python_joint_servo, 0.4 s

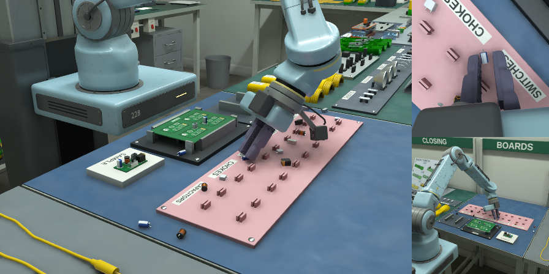R joints -12 54 -30 97 -24 56 105, 542 -163 17, -31 -47 -83, -83 55 0, 14. Torso joints 487. Base. Camera 839 -766 319, -50 78 -38, 84 54 0
arm.servo_j([-0.209, 0.942, -0.527, 1.688, -0.419, 0.980, 1.840])
arm.gripper.move(0.014)
torso.move(0.487)
base.move(0.000, 0.000, 0.000)

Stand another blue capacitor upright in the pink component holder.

arm.gripper.move(0.000)
